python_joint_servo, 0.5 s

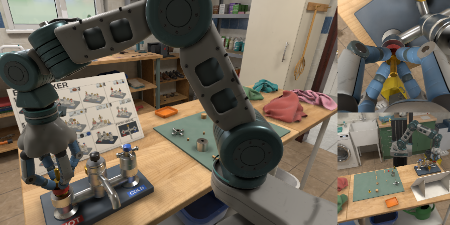R joints -25 -44 24 93 0 63 -145, 358 454 130, 0 0 -100, -82 -57 0, 17, tips 0 -19 156, 18 0 156, 0 17 157, -18 0 157. Torso joints 570. Base. Camera -80 326 478, 87 -28 -41, -30 -95 2
arm.servo_j([-0.435, -0.766, 0.414, 1.619, -0.006, 1.106, -2.538])
arm.gripper.move(0.017)
arm.move_thumb(0.000, -0.019, 0.156)
arm.move_index(0.018, 0.000, 0.156)
arm.move_middle(0.000, 0.017, 0.157)
arm.move_ring(-0.018, 0.000, 0.157)
torso.move(0.570)
base.move(0.000, 0.000, 0.000)

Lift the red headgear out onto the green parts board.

arm.servo_j([-0.439, -0.765, 0.410, 1.613, 0.005, 1.117, -2.545])
arm.gripper.move(0.002)
arm.move_thumb(0.000, 0.000, 0.145)
arm.move_index(-0.014, 0.000, 0.134)
arm.move_middle(0.000, -0.016, 0.134)
arm.move_ring(0.014, 0.000, 0.135)
